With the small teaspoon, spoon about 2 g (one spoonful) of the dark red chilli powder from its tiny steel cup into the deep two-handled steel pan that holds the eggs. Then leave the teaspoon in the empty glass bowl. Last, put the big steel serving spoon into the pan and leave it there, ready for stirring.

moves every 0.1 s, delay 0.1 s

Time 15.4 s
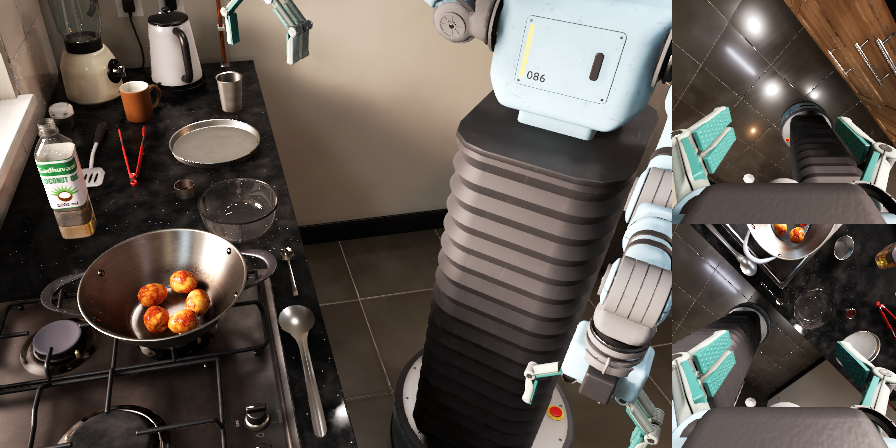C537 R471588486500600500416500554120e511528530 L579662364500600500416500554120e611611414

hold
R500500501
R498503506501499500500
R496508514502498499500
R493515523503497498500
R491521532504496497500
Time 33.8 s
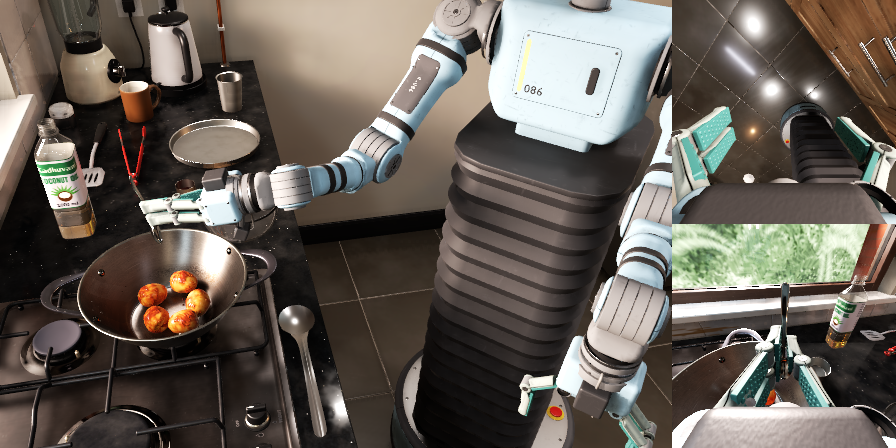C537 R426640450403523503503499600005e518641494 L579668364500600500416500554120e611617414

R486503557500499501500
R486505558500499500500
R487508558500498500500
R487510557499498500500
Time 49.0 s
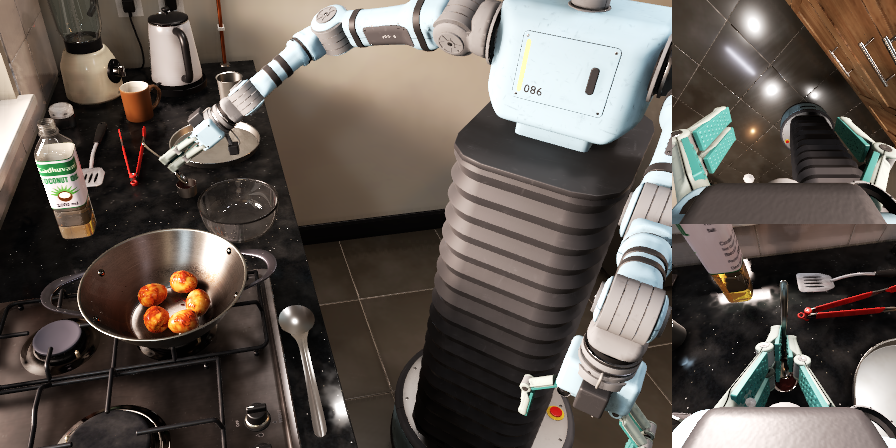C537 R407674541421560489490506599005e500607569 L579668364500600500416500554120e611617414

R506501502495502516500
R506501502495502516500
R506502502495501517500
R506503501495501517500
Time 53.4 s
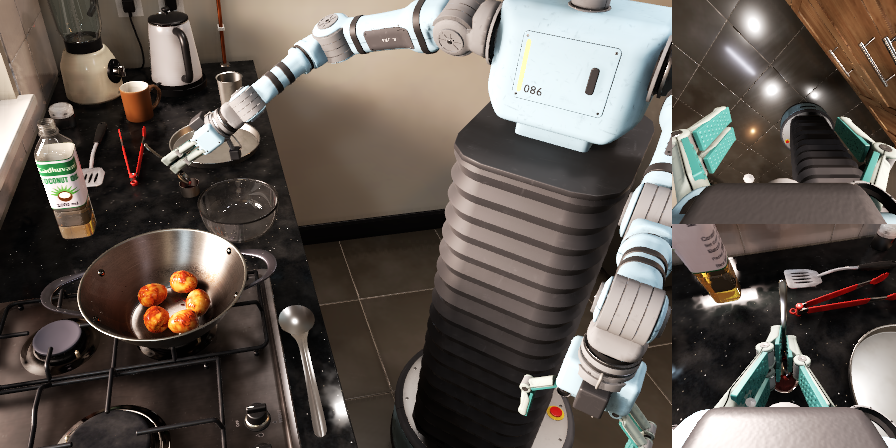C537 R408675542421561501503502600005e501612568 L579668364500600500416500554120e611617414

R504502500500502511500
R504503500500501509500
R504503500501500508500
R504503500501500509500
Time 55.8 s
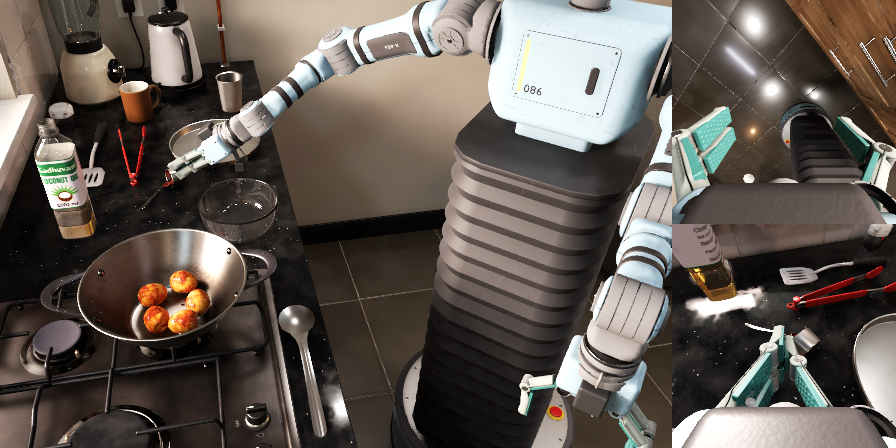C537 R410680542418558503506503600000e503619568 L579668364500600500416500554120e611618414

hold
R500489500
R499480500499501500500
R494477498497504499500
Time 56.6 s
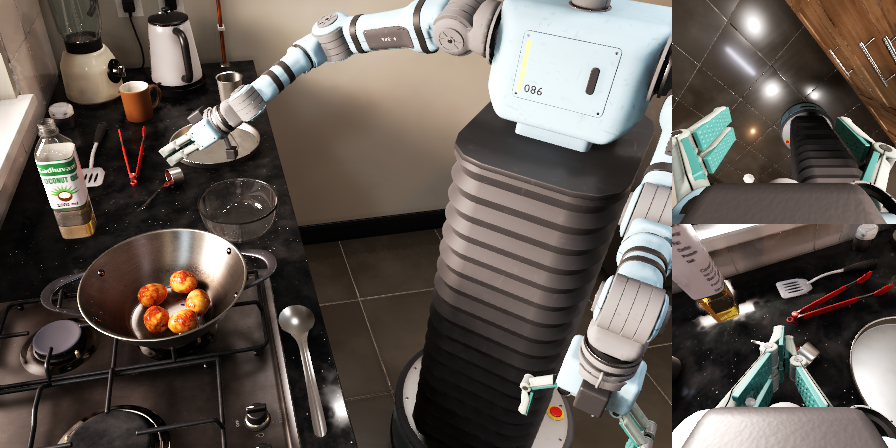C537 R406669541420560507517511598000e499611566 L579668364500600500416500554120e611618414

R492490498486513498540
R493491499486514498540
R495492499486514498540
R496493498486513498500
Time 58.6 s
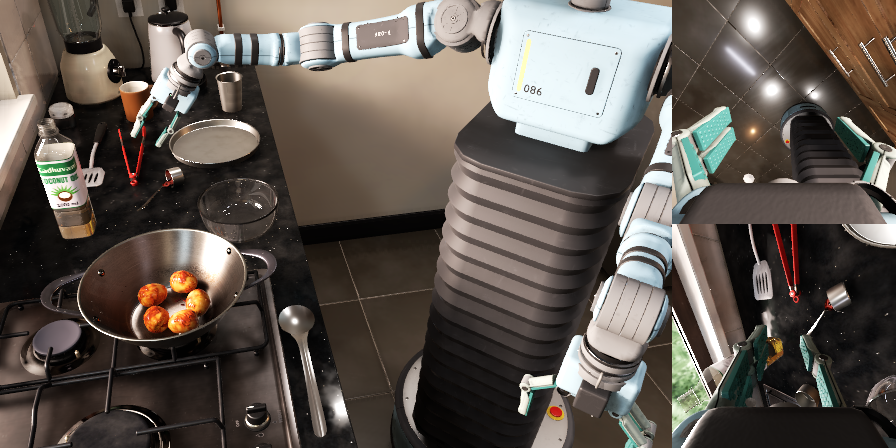C537 R399655539442582497582558500042e491610550 L579668364500600500416500554120e611618414

R498493499486512498500
R499494499487511498500
R499495500489510498500
R499496500492507498500
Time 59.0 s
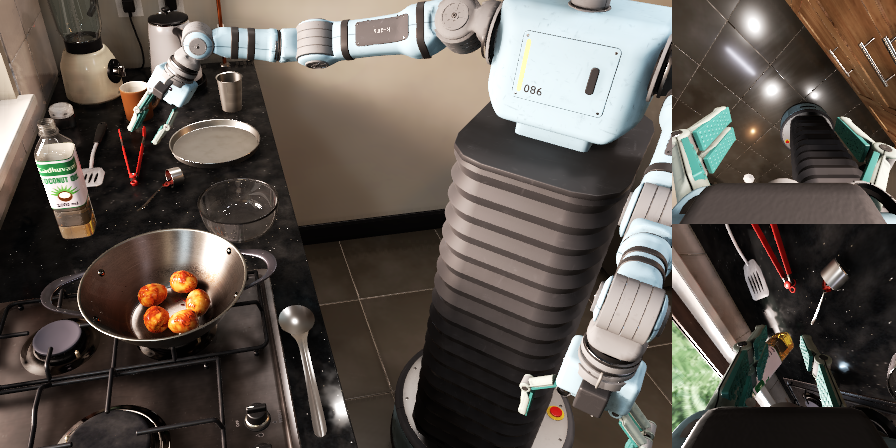C537 R398652538444582490581552475042e490607549 L579668364500600500416500554120e611618414

R500497499495505499500
hold
R500499500499501500500
hold
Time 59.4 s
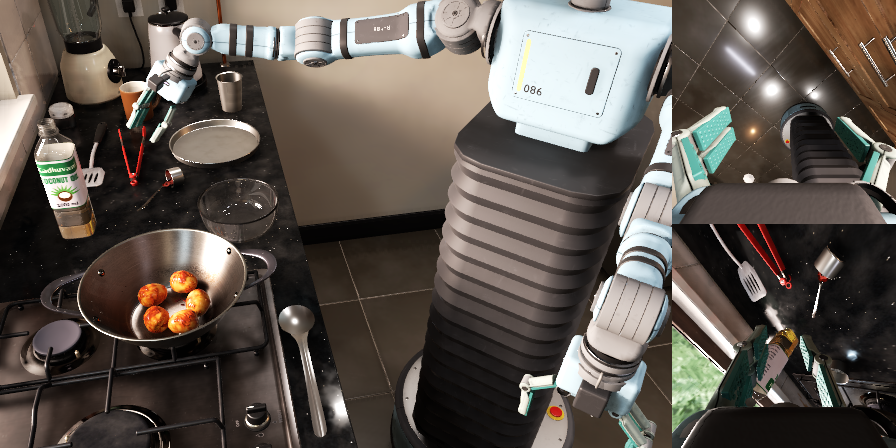C537 R398651538445583488580548464042e490606548 L579668364500600500416500554120e611618414

hold
hold
R500504500e500504501 L500504500e500504500
R500510500e500511501 L500510500e500510500
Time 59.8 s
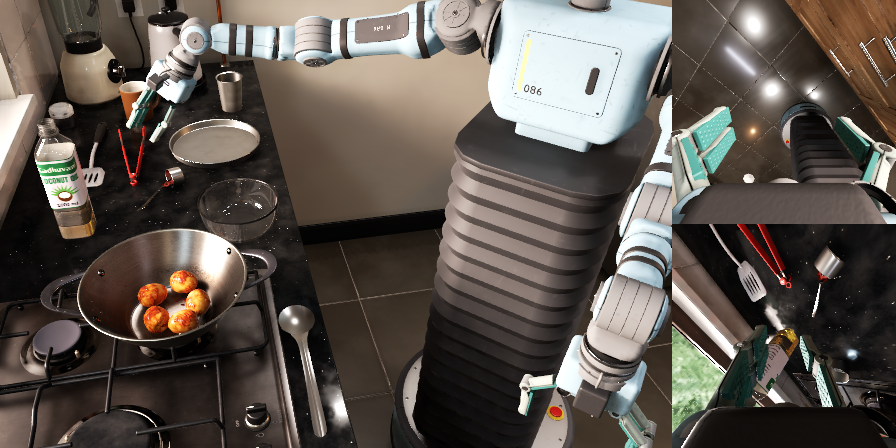C537 R398651538445583487580548464042e489606547 L579668364500600500416500554120e611618414

R501518500e500519501 L500518500e500519500
R500524500e500524501 L500524500e500524500
R500529500e500526499 L500529500e500526500
R500527500e500524499 L500527500e500524500
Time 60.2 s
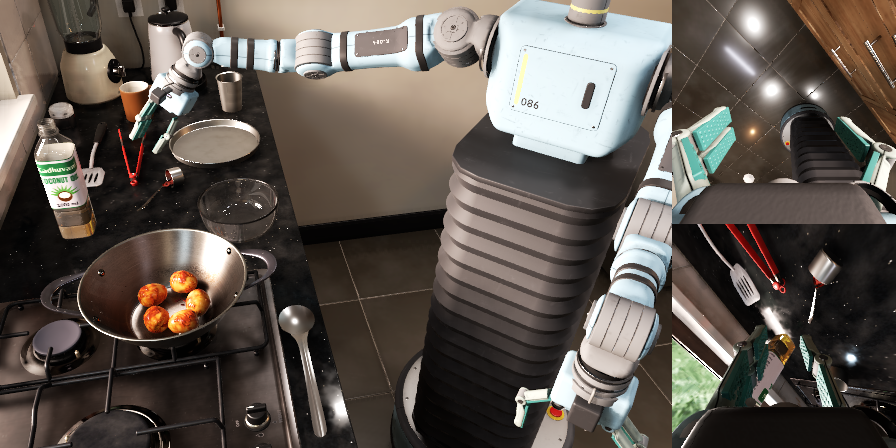C537 R398660538445583487580548464042e490613547 L579677364500600500416500554120e611624414

R500523500e500523500 L500523500e500522500
R500521500e500522500 L501521500e500522500
R501521500e500522500 L501521500e500522500
R501521500e500522501 L500521500e500521500
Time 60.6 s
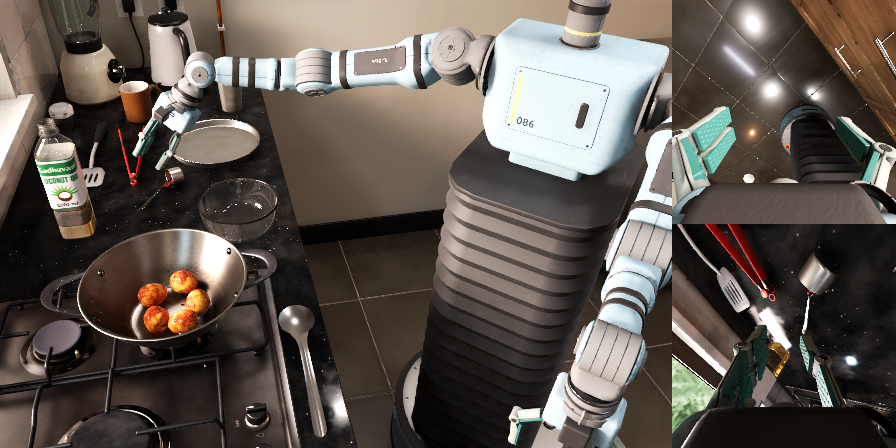C537 R398670538445583487580548464042e489623547 L579687364500600500416500554120e611634414

R500520500e500521501 L500520500e500521500
R500519500e500521500 L500520500e500521500
R500519500e500521500 L500520500e500521500
R500519500e500521501 L500519500e500521500
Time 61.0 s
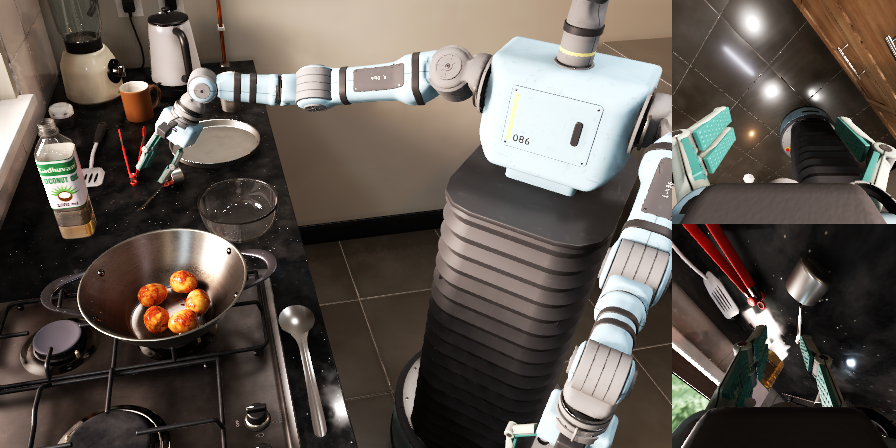C537 R398679538445583487580548464042e490632547 L579695364500600500416500554120e611643414

R500515500e500519501 L501515500e500520499
R500507500e500512501 L501508500e500512499
hold
hold
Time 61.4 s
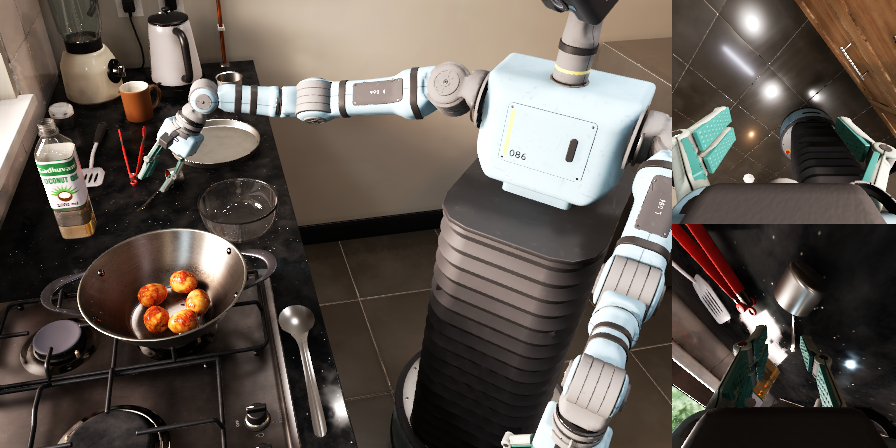C537 R398683538445583487580548464042e489639547 L579700364500600500416500554120e611651414

L500500500
hold
R500501500500500500471
R502506500499500500500
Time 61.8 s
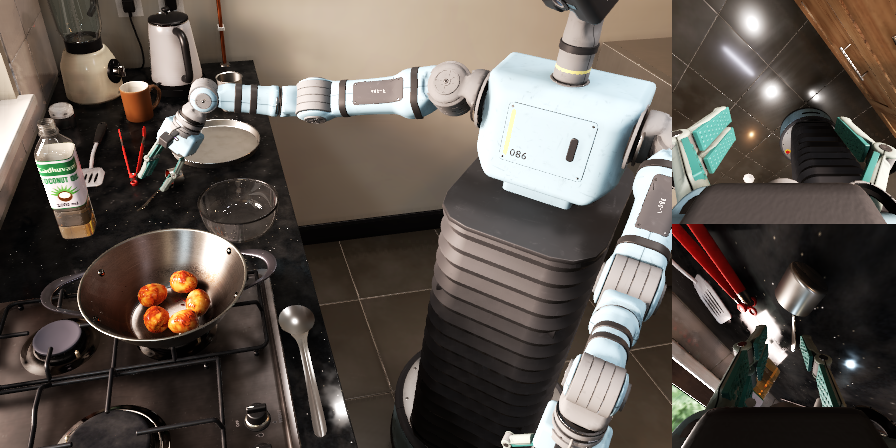C537 R398683538445583487580548464042e489639547 L579700364500600500416500554120e611650414

R505513501498499500500
R505514502497499500500
R502512501498499500500
R499509500
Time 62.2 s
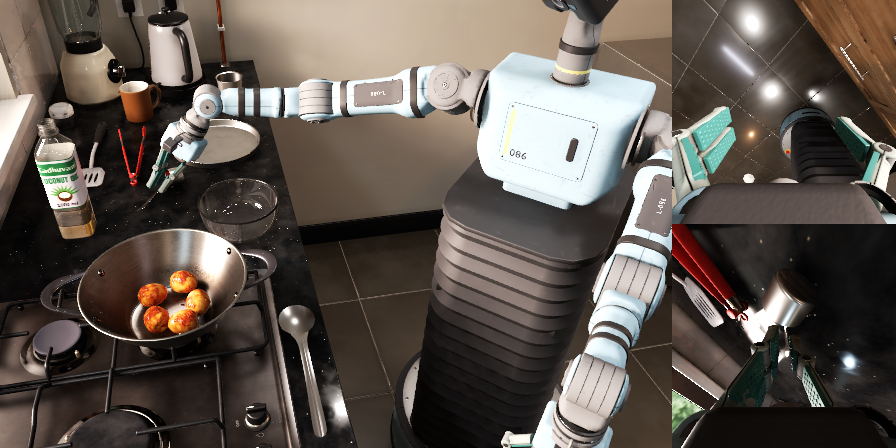C537 R399688539445582484580547463013e491640550 L579700364500600500416500554120e611650414

R497507499
R497504499
R499502499500500500500
hold
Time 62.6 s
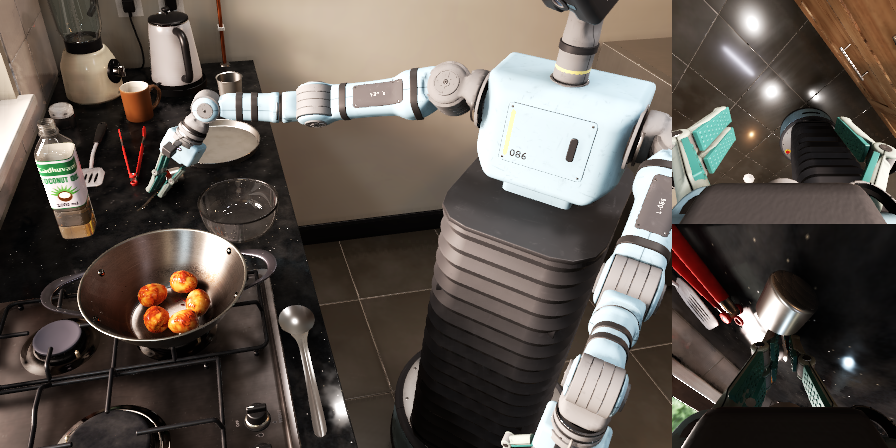C537 R398691538445582484581546463013e490640546 L579700364500600500416500554120e611650414

hold
R500500500501499500496
R500500499502496501500
R500500499503495501500
R500500500503496501500
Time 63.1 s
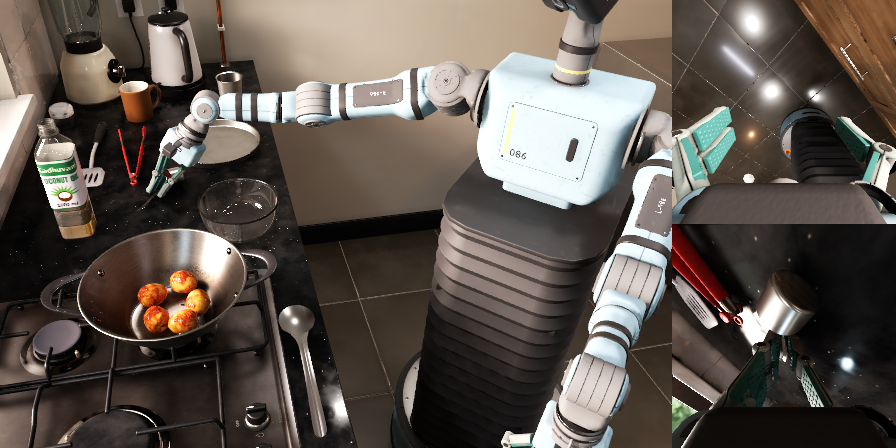C537 R398691538445582483581547466008e489640546 L579700364500600500416500554120e611650414

hold
hold
R500500500
hold
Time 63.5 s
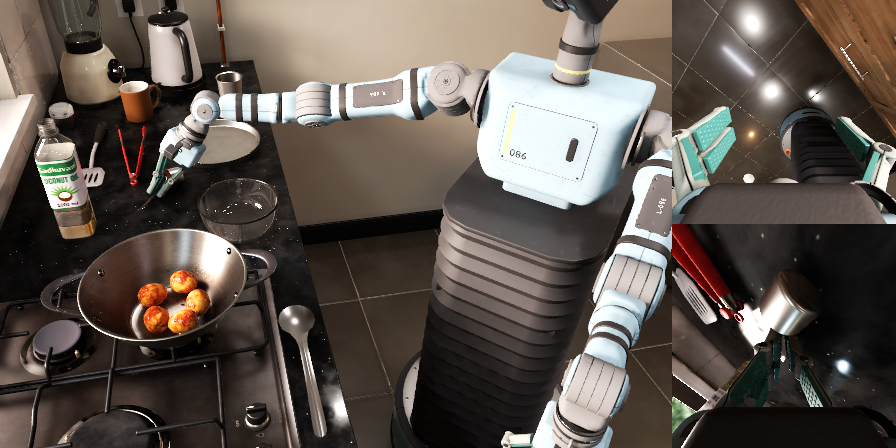C537 R398691538445582484582549470008e489641546 L579700364500600500416500554120e611650414

R499501500
hold
hold
hold
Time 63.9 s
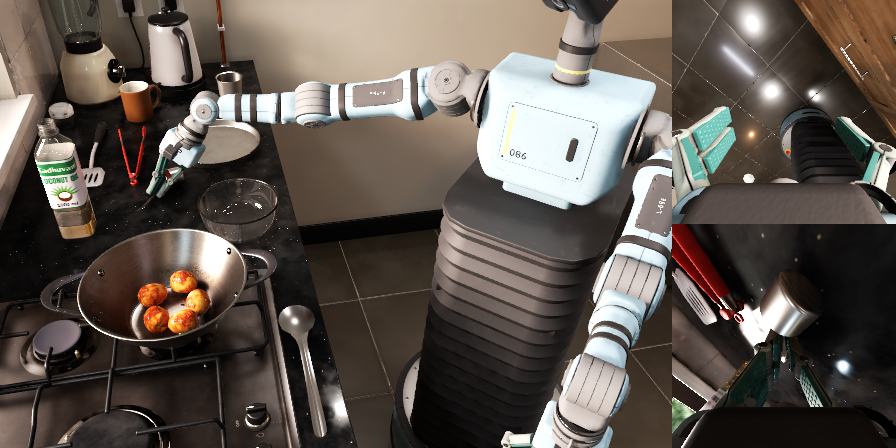C537 R397691538445582484582549470008e489640544 L579700364500600500416500554120e611650414

hold
hold
R501500499
hold
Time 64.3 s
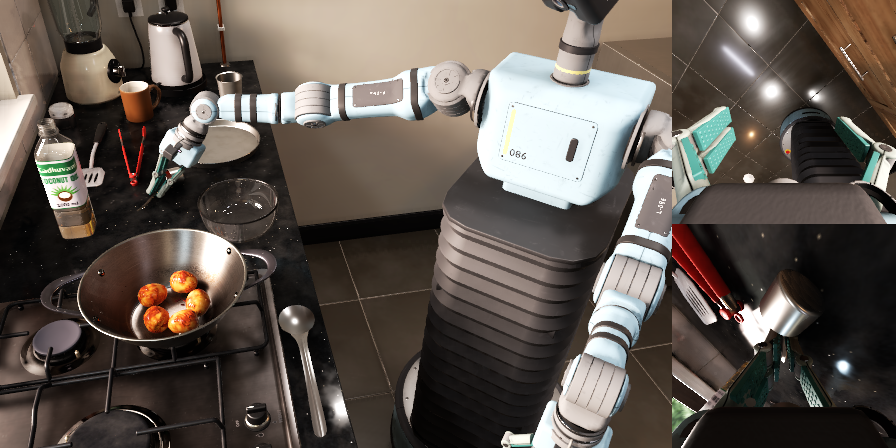C537 R397691538445582484582549470008e489640544 L579700364500600500416500554120e611650414

hold
hold
R500500500500500500503
R500500500500500500503
